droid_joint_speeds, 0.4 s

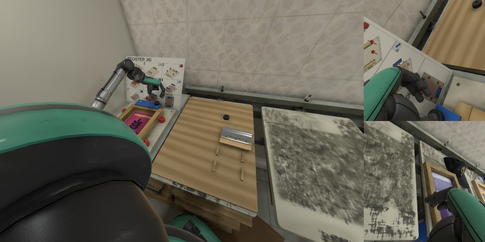R joints 7 41 21 129 43 -92 12, 433 -342 953, 4 -2 -100, 100 -2 4, 96, tips 15 -12 123, 21 106 124, 4 106 125, -13 107 122, -28 104 102. L joints -3 63 37 82 80 -78 -38, 413 630 910, 1 0 -100, -97 24 -1, 28, tips 17 -24 124, 24 -68 125, 5 -67 124, -10 -43 56, -22 -42 51. Torso joints 230. Base. Head 45 38. Camera 105 89 1287, 47 54 -69, 70 -71 -8

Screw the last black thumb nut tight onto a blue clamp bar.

[0.00, 0.00, 0.00, 0.00, 0.00, 0.00, 0.00, 0.00, 0.000, 0.000, 0.000, 0.000, 0.000, 0.000, 0.000, 0.000, 0.000, 0.000, 0.000, 0.000, 0.000, 0.000, 0.000, 0.14, 0.13, -0.54, 0.60, -0.32, 0.29, 1.11, 0.57, -0.005, 0.011, 0.002, 0.000, -0.012, 0.000, 0.002, -0.014, 0.000, 0.001, 0.004, 0.018, 0.001, 0.006, 0.017, 0.000, 0.000, 0.000, 0.000, 0.00, 0.00]
